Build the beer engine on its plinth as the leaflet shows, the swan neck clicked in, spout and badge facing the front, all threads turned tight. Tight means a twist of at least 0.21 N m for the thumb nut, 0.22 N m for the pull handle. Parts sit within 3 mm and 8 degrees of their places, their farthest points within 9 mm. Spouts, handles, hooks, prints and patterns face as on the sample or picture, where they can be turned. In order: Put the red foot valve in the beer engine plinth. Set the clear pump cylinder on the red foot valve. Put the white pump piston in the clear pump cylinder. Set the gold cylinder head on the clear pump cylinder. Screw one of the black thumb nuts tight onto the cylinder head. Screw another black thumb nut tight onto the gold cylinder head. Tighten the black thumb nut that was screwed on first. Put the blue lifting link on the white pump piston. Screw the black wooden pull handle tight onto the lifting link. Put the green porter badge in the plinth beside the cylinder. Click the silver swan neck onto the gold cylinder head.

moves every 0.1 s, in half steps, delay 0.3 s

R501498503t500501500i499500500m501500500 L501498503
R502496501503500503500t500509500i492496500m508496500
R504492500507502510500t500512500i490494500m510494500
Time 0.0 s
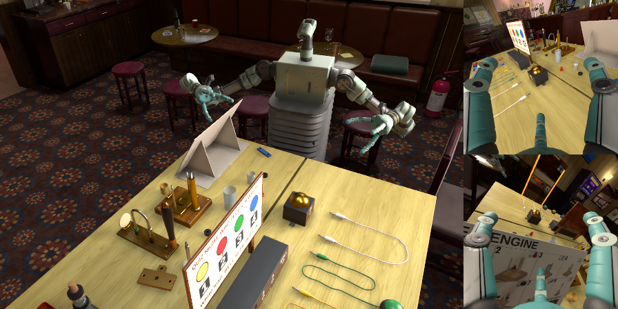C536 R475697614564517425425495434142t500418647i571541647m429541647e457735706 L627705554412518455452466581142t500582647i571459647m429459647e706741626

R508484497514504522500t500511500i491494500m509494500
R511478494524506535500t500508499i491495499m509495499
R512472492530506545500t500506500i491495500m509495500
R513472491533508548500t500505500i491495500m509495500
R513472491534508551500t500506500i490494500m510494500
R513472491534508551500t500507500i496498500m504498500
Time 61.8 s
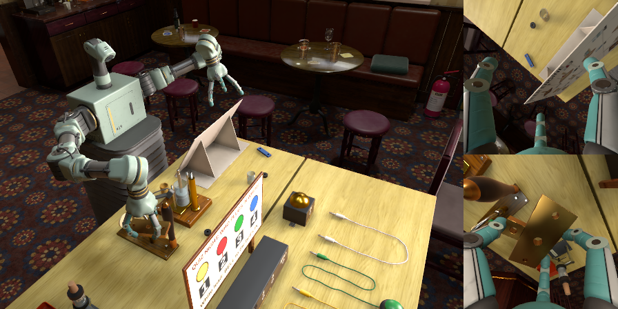C536 R424707439500600500487500401085t500434646i531529646m469529646e360663467 L485681609531594489422519441142t500582647i571459647m429459647e465658678

R525488672502430501500
R526504674502428501500e544508515
R526518674502428501500
R527530673502428501500
R525540667502430501500
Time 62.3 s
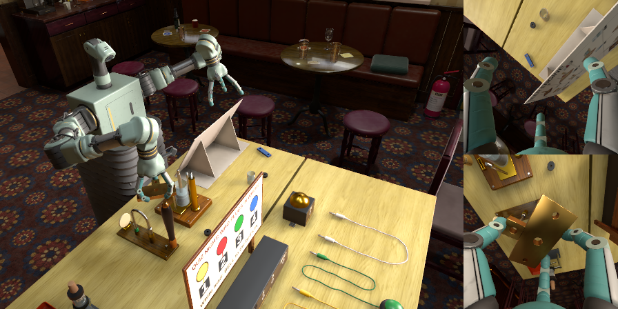C536 R429695467500600499528499404084t500434646i531529646m469529646e361655469 L485681610531594489422519441142t500582647i571459647m429459647e465658678

R524548660502434501500
R522554646503440499500
R518556629503448499500e570542534
R512550595503460499500e556540527
R506540564500474500500e541534521
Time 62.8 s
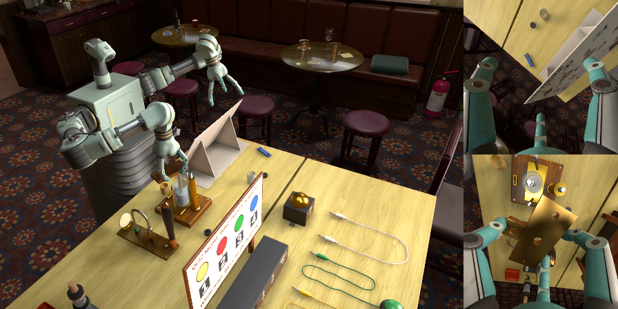C536 R435701500500600499569500428084t500434646i531529646m469529646e372659473 L485681610531594489422519441142t500582647i571459647m429459647e465658678

R502524534500486500500
hold
hold
hold
hold
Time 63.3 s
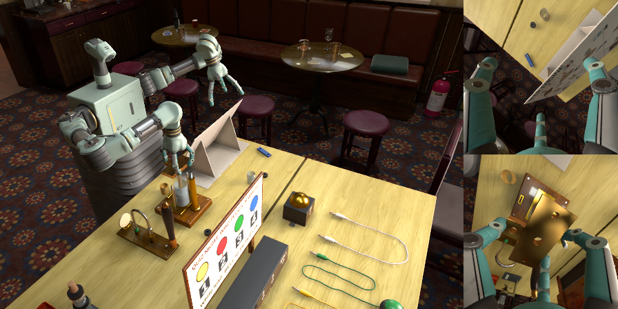C536 R438711519500600499586500448084t500434646i531529646m469529646e382665478 L485681610531594489422519441142t500582647i571459647m429459647e465658678

hold
hold
R495496496
hold
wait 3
R495502502501500498500
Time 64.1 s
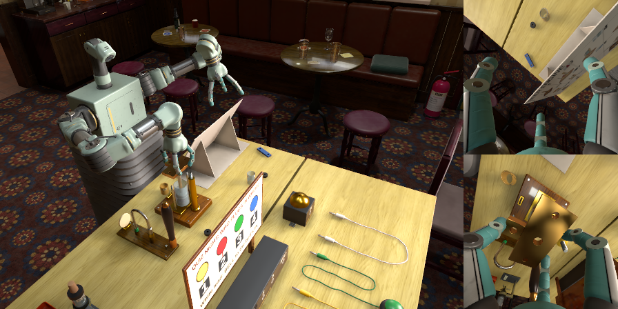C536 R438712519500600500586500449084t500434646i531529646m469529646e382666478 L485681610531594489422519441142t500582647i571459647m429459647e465658678

R493510501500498496500
R493522501
R495532502
R495538502
R497540501
R497540501
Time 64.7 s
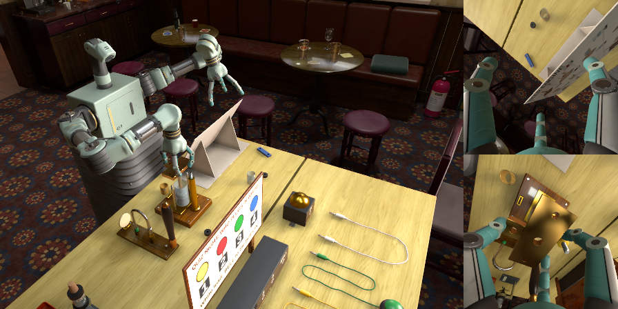C536 R438714519502600500586498449084t500434646i531529646m469529646e382668477 L485681610531594489422519441142t500582647i571459647m429459647e465658678

R497536501
R497534501
R497534501
R497536501
R496538500
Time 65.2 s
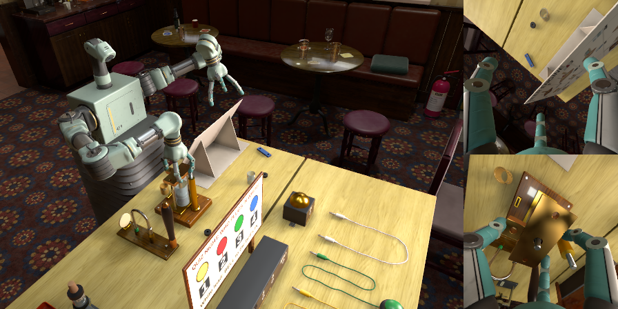C536 R438722519502600500586498450084t500434646i531529646m469529646e382673476 L485681610531594489422519441142t500582647i571459647m429459647e465658678

R496536500
R496532500
R497520501
hold
R498500499
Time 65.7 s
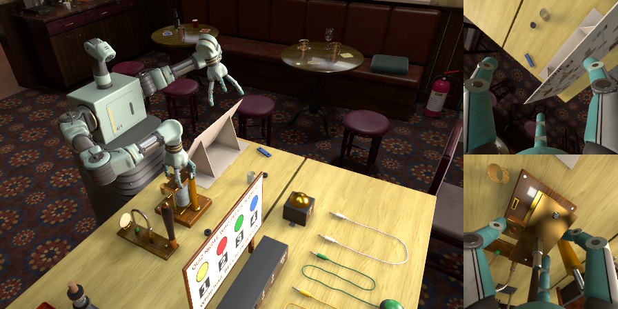C536 R438729519502600500586498450084t500434646i531529646m469529646e381678476 L485681610531594489422519441142t500582647i571459647m429459647e465658678

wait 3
R497498501t500521500i492487497m509487497
Rt500507501i497496500m503496500
Rt500499500i501500500m499500500
Rt500498500i502501500m498501500
Rt500497500i503501500m497501500
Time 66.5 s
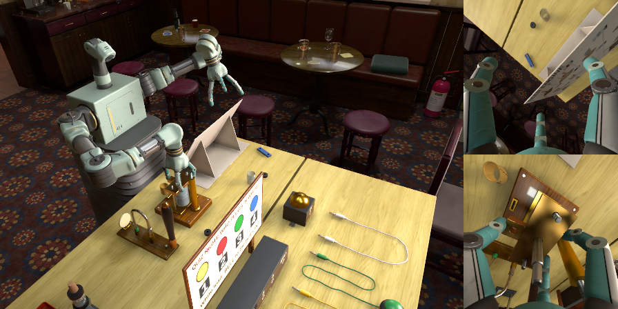C536 R438733519502600500586498450086t500433645i531529646m469529646e381680476 L485681610531594489422519441142t500582647i571459647m429459647e465658678

Rt500497500i504501500m496501500
Rt500493500i521508500m479508500
Rt500488500i529508500m472508500
R496498498t500490501i528507500m472507500
Rm483503500e501510498
Rt500501501i507501500
Rt500505500
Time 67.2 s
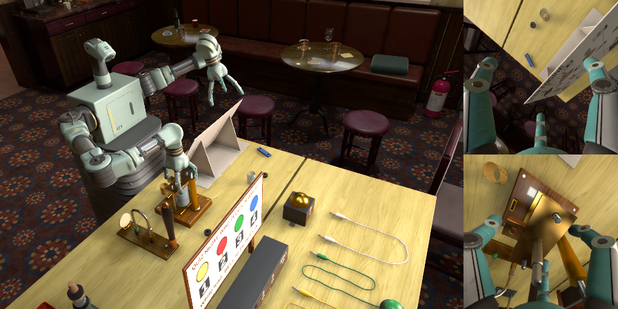C536 R438733519502600500586498450117t500423645i549536647m451536647e382680476 L485681610531594489422519441142t500582647i571459647m429459647e465658678

Rt500506500i501499500
R497498501m500499500
hold
hold
hold
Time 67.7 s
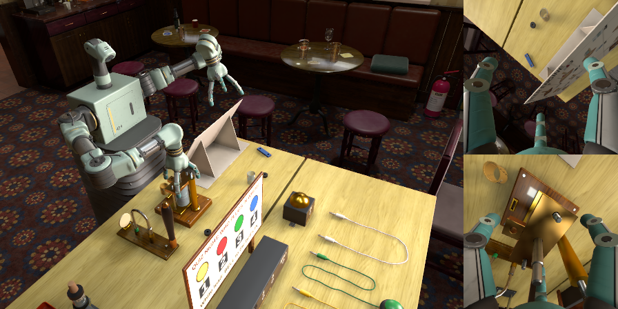C536 R438734519502600500586498450137t500424646i566538647m434538647e381681476 L485681610531594489422519441142t500582647i571459647m429459647e465658678

hold
R498496499
R498490499
R498484499
R497478501
R497478501
R496482500
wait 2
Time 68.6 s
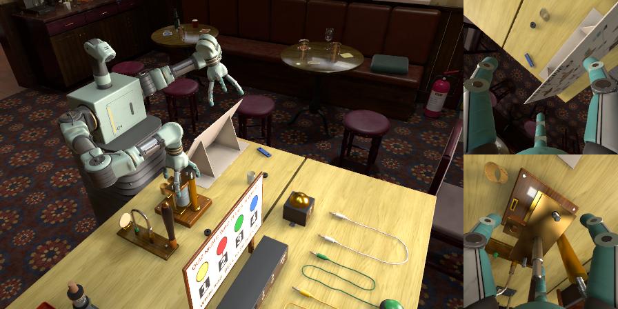C536 R438732519502600500586498450137t500424646i566538647m434538647e382680476 L485681610531594489422519441142t500582647i571459647m429459647e465658678

hold
hold
R498482499t500508500i493496500m507496500
R498462499t500511500i490494500m510494500
R502424496501504498500t500510500i490494500m510494500
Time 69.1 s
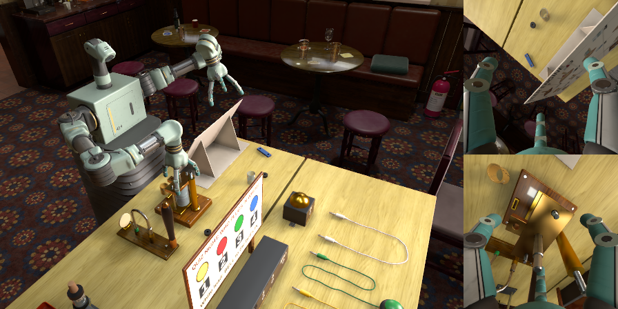C536 R437730519502600500586498450137t500424646i566538647m434538647e382679476 L485681610531594489422519441142t500582647i571459647m429459647e465658678

R505392489500508496500t500507500i490494500m510494500
R520368472498518490500t500505500i490494500m510494500
R534368450496532485500t500505500i490494500m510494500e492426507
R555394422496550480500t500506500i490494500m510494500
R573430397498564479500t500508500i490494500m510494500
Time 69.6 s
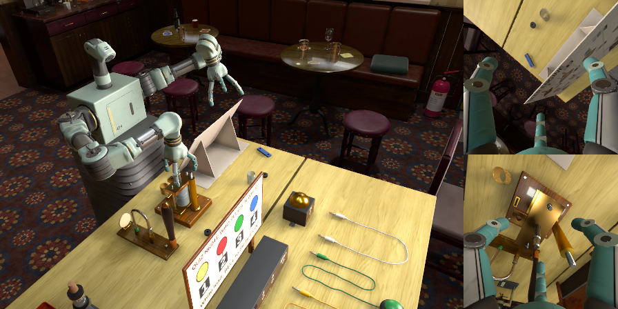C536 R438719518503600500585497448108t500437647i553530647m447530647e381673476 L485681610531594489422519441142t500582647i571459647m429459647e465658678

R586478379501574487500t500509500i490494500m510494500
R590518374506576496500t500509500i490494500m510494500
R580556387509568509500t500508500i490495500m510495500
R566584407511556514500t500511500i495498500m505498500
R547610431509542515500t500512500i496498500m504498500
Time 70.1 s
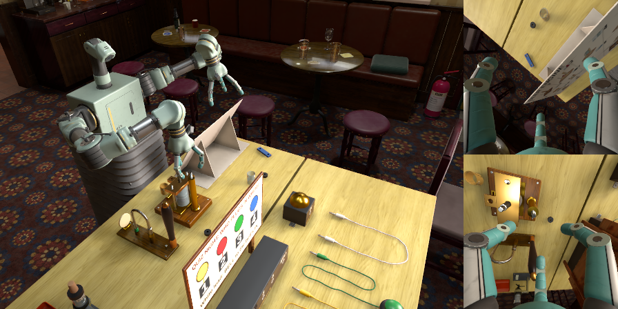C536 R451703501512599496560489421077t500448647i538522647m462521647e380662477 L485681610531594489422519441142t500582647i571459647m429459647e465658678

R533630451506530511500t500508500i499499500m501499500e551582532
R519642469503520508500t500504499i491495498m508495498
R512644479502514505500t500503500i499499500m501499500
R506642487t500506499i493496498m507496498
R504638491499506502500t500502501i503502501m497502501
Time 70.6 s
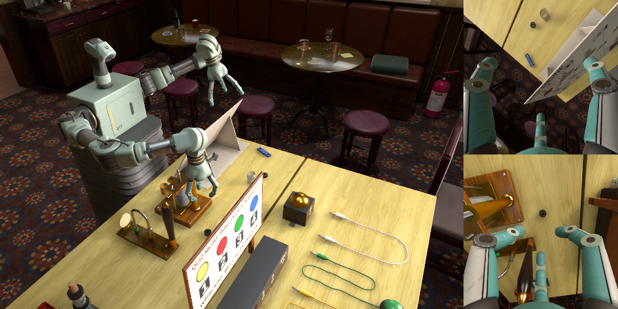C536 R463721485503600499531499405056t500463647i530518647m470517647e390670484 L485681610531594489422519441142t500582647i571459647m429459647e465658678

R500632496
R499624497500502500500t500499500i504502501m496502501
R498602499
R498576499
R496544500
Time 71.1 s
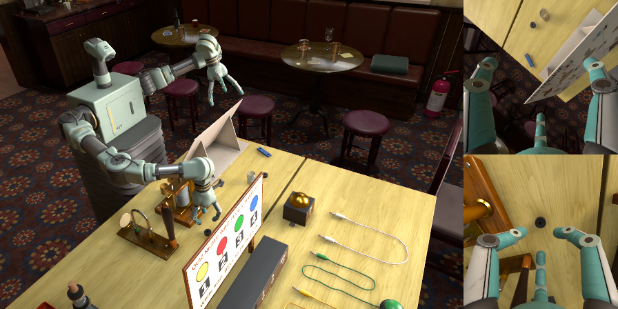C536 R465749482500600500525500403051t500466647i528517647m472517647e394687486 L485681610531594489422519441142t500582647i571459647m429459647e465658678

hold
hold
R496500500
hold
hold
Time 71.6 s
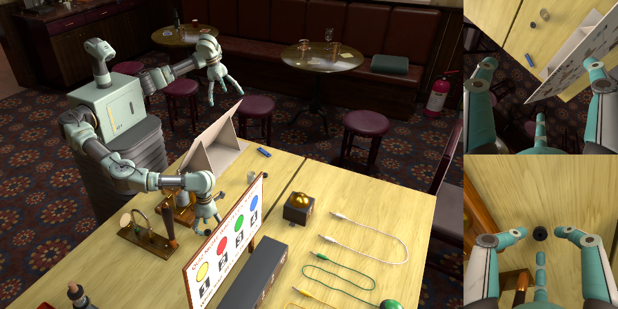C536 R465762482500600500525500403052t500466646i529517647m471517647e394696488 L485681610531594489422519441142t500582647i571459647m429459647e465658678

R497510501t500503500i496498500m504498500
R497522501t500511500i489494500m511494500
R497532501t500511500
R497534501500500500500t500511501i489494500m511494500
R497524501t500502500i497498499m503498499
R496514500t500506498i491495496m509495496
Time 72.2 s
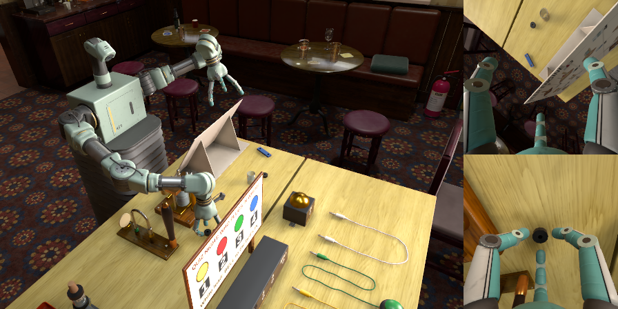C536 R465764482500600500525500403038t500473646i523514647m477513647e394697489 L485681610531594489422519441142t500582647i571459647m429459647e465658678

Rt500510495i486492493m514492493
Rt500513494i484491491m516491491
Ri485492492m516491492
hold
Ri485493493
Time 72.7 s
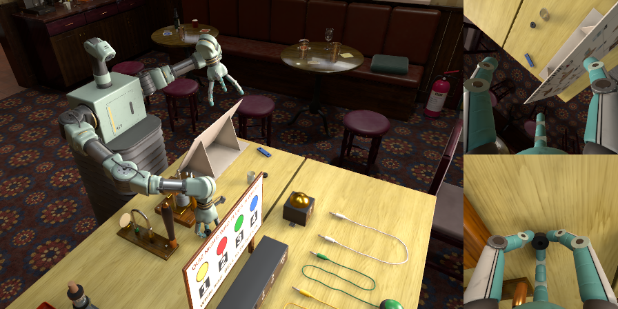C536 R465768482500600500525500403023t500479646i517509646m483510646e395700490 L485681610531594489422519441142t500582647i571459647m429459647e465658678

hold
R496496500
R496484500e509502504
R496466500
R495430502500502500500
R491394505499506497500
R484362510498514495500
R475344517497522492500
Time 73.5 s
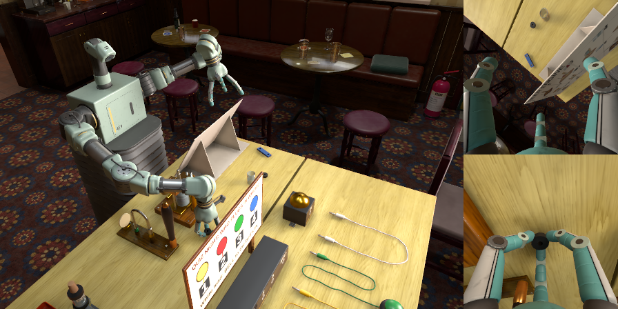C536 R465766482500600500525500403023t500480646i516509646m483510646e395700490 L485681610531594489422519441142t500582647i571459647m429459647e465658678

R460338526497536488500
R447340535497548483500e446436449 Le503502493
R435344545497562479500m515490491e439446450
R426352552499572478500e442452458
R415370562505586480500e451458467
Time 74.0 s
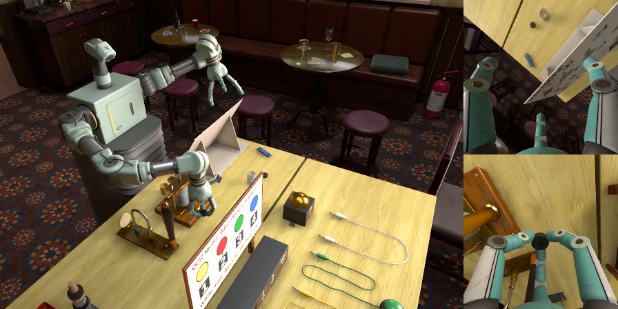C536 R462739485505600498512497401023t500480646i516509646m483510646e389686482 L485681610531594489422519441142t500582647i571459647m429459647e465658678

R404398571510598487500e459462475
R401446574516604499500e473482483
R404494571519602511500e480502486
R414536564520594518500e492524494
R424558556519582522500e497538497
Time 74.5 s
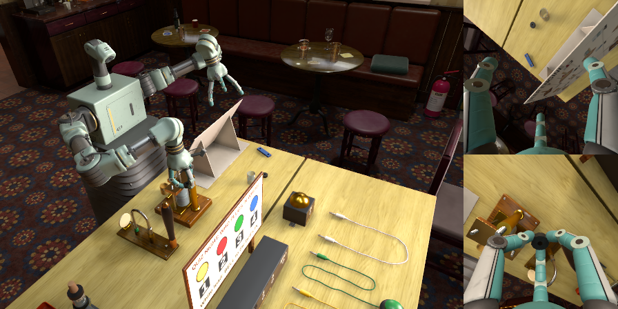C536 R447713496515599493459500409023t500480646i516509646m483509646e377677473 L485681610531594489422519441142t500582647i571459647m429459647e465658678

R443562542513562519500e497538497
R462548526509540513500
R480530515
R489516506i485494493m516490492
R495504502501504503500
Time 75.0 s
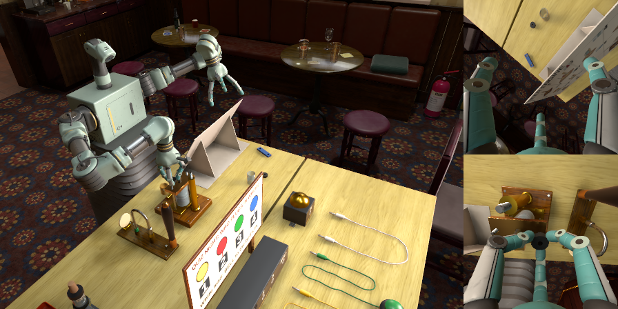C536 R432721508502600499416501446023t500480646i516509646m483509646e374680471 L485681610531595489422519441142t500582647i571459647m429459647e465658678

hold
hold
hold
R498506499
R498516499499500502500
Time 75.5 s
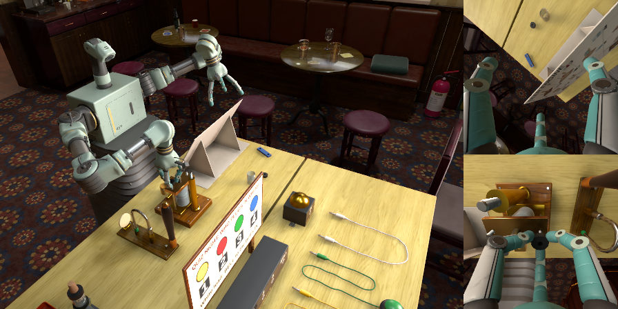C536 R430724509500600500413500451023t500480646i516510646m482509646e374682471 L485681610531594489422519441142t500582647i571459647m429459647e465658678

R498524499
R498526499499506502500
R498520499500538500500
R496512498500576500500e503520503
R496504498500610500500e498510499
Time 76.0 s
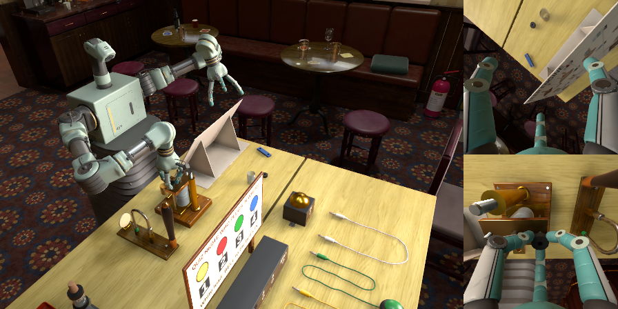C536 R430726509499600500413499451023t500480646i516510646m482509646e374683471 L485681610531594489422519441142t500582647i571459647m429459647e465658678

R496498500500622500500
R496500500500596500500
hold
hold
hold
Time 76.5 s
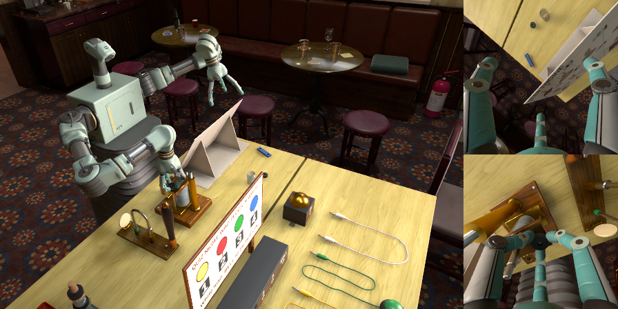C536 R430728509499600501400499505023t500480646i516509646m482510646e374686471 L485681610531594489422519441142t500582647i571459647m429459647e465658678

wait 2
R495498502t500508497i489495495m513493494
R492498503499500497500t500503499i496498498m505497498
R488498503t500499500i501500500m499500500
R487498505t500498500i502502500m498501500
R484498506498500499500t500498499i502503500m497502500
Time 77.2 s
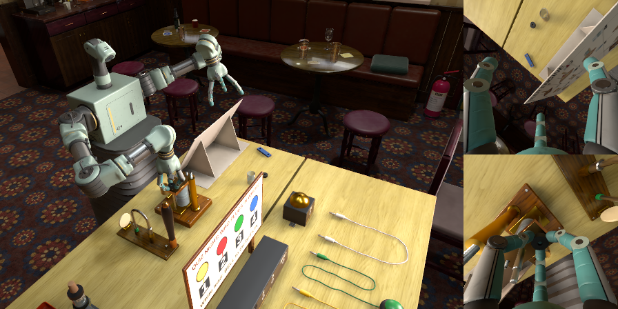C536 R430728509499600501402498522023t500480646i516509646m483510646e374687471 L485681610531594489422519441142t500582647i571459647m429459647e465658678

R481498502t500498499i503503500m496503500
R459498484t500490499i511507500m489507500
R436500467t500489499i511506500
R422498469t500491499
R422498489i504502501
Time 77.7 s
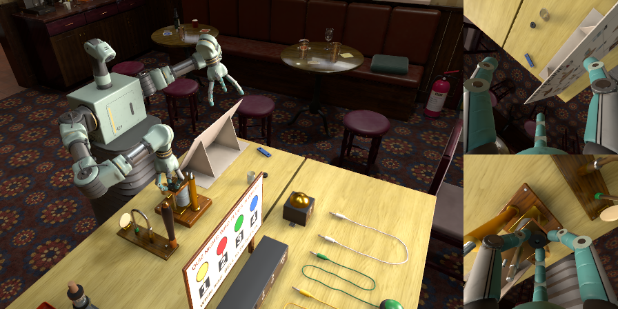C536 R428728509500600500402500522033t500472647i519511646m479511646e372688470 L485681610531594489422519441142t500582647i571459647m429459647e465658678

R450498523t500501500
R485498552t500504501
R520498566e558494526
R544498564t500503501e567488531
R557498544
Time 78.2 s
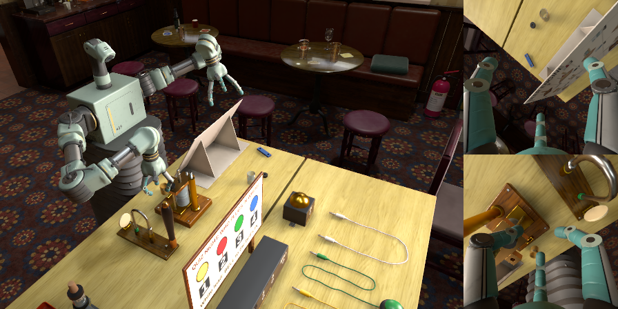C536 R416728506500600500402500522056t500460646i530517647m470517646e362688466 L485681610531594489422519441142t500582647i571459647m429459647e465658678

R559500516t500493502
R544500480t500491502
R519500454t500492502
R485498441
R458498442t500500499
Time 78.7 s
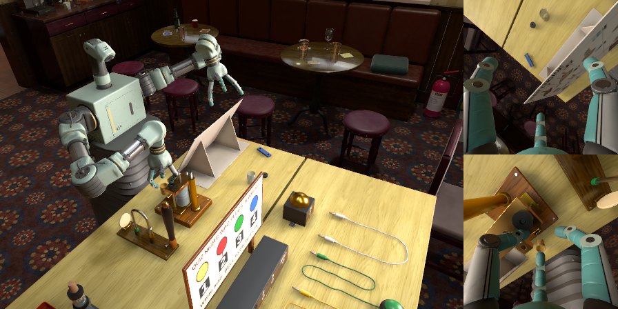C536 R422728516500600500402500522050t500470646i530517647m470517646e372687470 L485681610531594489422519441142t500582647i571459647m429459647e465658678

R441498460t500504499
R439500485t500508499
R453498521t500510499
R477498547t500509498
R510498560t500504499
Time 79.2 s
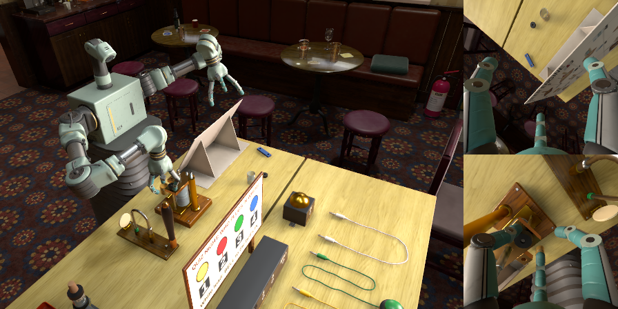C536 R422729507500600500402500522059t500457648i530517647m470517646e366685467 L485681610531594489422519441142t500582647i571459647m429459647e465658678

R537500559t500499500
R554500540t500496501
R557500515t500493502
R544500480t500491502
R519500454t500491502
